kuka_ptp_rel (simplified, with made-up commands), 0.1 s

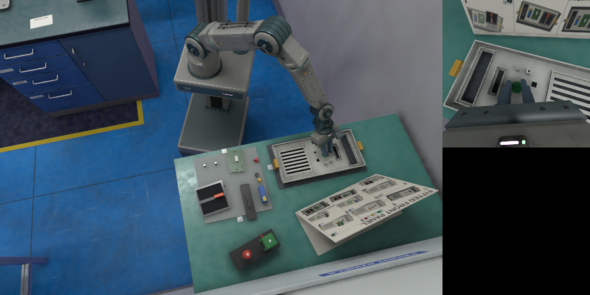R joints -65 50 3 90 -63 16 -101, 373 609 48, 40 39 -83, 70 -71 0, 19. Torso joints 542. Base. Camera 878 271 1176, -36 -10 -93, -19 98 -3

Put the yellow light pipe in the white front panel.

PTP_REL {A1 2.24, A2 -2.40, A3 1.98, A4 1.40, A5 1.02, A6 0.97, A7 -2.50}
